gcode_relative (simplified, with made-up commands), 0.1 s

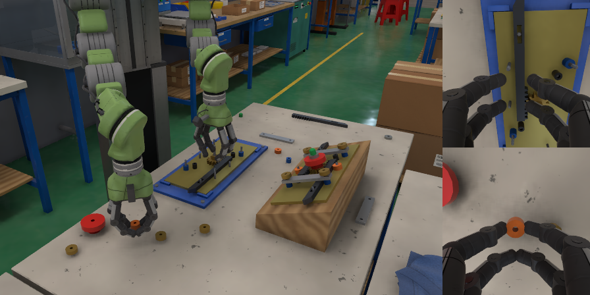R 579 -369 42, -1 0 -100, 43 90 0, 16, tips 18 -16 146, 18 16 146, -18 6 142, -18 -6 142. L 482 -60 91, -1 2 -100, -96 -29 0, 24, tips 18 20 147, 18 -20 146, -18 -20 146, -18 20 147. Base. Camera 1236 -671 598, -68 57 -45, 64 77 0

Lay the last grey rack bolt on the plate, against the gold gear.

T1 G91 G1 X-1.4 Y5.7 Z3.4 A0.1 B0.1 C0.8 S1.3
T2 G91 G1 X-0.5 Y6.8 Z-0.3 A0.0 B0.0 C-1.0 S24.3
